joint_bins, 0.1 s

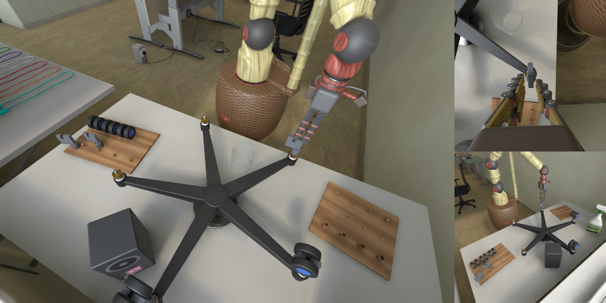R joints -59 -1 30 100 -3 53 132, 287 413 232, 2 -4 -100, -95 -32 0, 22. Torso joints 184. Base. Camera 790 539 679, -48 -41 -78, -70 71 6

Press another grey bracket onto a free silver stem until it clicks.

134 125 128 131 128 128 121 41 128 128 128 128
